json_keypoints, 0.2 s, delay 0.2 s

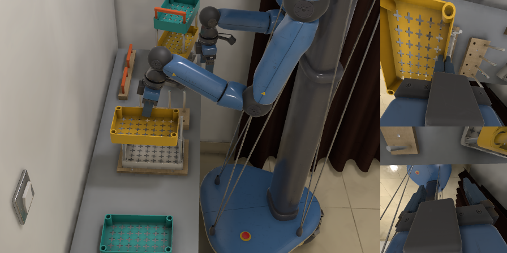R 230 -210 161, 0 0 -100, 0 -100 0, 94. L 478 53 199, 21 -2 -98, -18 -98 -1, 6. Base. Camera 532 1216 1264, -12 -71 -70, -99 14 3
{"right": {"points": [230.1, -210.1, 281.0, 230.0, -153.2, 160.9, 230.0, -267.2, 161.0]}, "left": {"points": [453.3, 56.2, 316.1, 475.8, 40.4, 198.5, 480.6, 66.1, 198.9]}, "base": [0.0, 0.0, 0.000]}

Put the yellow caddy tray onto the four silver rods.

{"right": {"points": [229.9, -210.2, 281.2, 229.9, -153.2, 161.2, 229.9, -267.2, 161.2]}, "left": {"points": [428.1, 16.9, 304.1, 451.4, 4.4, 186.6, 454.9, 24.1, 186.9]}, "base": [0.1, 0.1, 0.000]}
